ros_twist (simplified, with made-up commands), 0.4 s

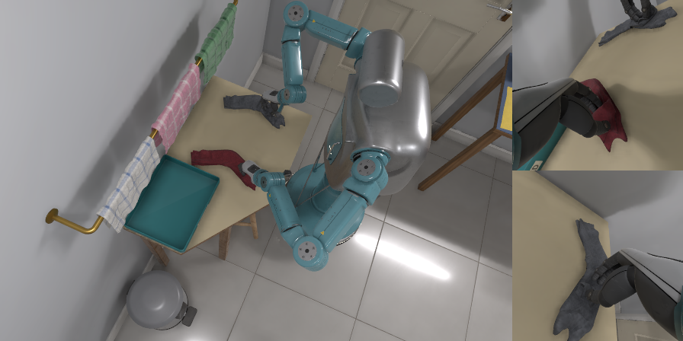R 399 -140 826, -7 6 -100, 75 -66 -9, 22, tips 16 30 124, 21 65 125, 4 68 125. L 436 171 818, 3 -3 -100, -75 66 -4, 30, tips 15 -27 124, 21 -73 125, 4 -71 125. Base. Camera 464 761 2213, -3 -41 -91, -99 -14 10

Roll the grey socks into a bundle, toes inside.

right_twist: {linear: {x: -0.001, y: 0.000, z: 0.013}, angular: {x: -0.01, y: 0.00, z: -0.01}}
right_gripper: {position: 0.029}
right_thumb: {thumb_x: -0.002, thumb_y: -0.015, thumb_z: 0.001}
right_index: {index_x: 0.000, index_y: 0.015, index_z: 0.001}
right_middle: {middle_x: 0.000, middle_y: 0.014, middle_z: 0.001}
left_twist: {linear: {x: 0.000, y: 0.000, z: 0.000}, angular: {x: 0.00, y: 0.00, z: 0.00}}
left_gripper: {position: 0.031}
left_thumb: {thumb_x: 0.000, thumb_y: 0.000, thumb_z: 0.000}
left_index: {index_x: 0.000, index_y: 0.000, index_z: 0.000}
left_middle: {middle_x: 0.000, middle_y: 0.000, middle_z: 0.000}
cmd_vel: {linear: {x: 0.000, y: 0.000}, angular: {z: 0.000}}
